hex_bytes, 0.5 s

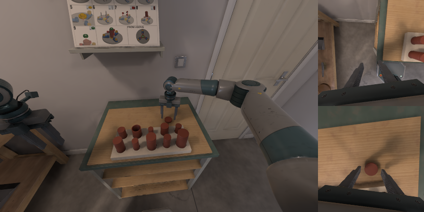R 68 541 532, 0 100 0, 99 0 -16, 77. L -457 413 248, 0 100 0, 96 0 29, 56. Base. Camera 595, 0 64 77, 100 0 0

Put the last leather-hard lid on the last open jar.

80080C8E28008008006588008008008008008008F8800800800
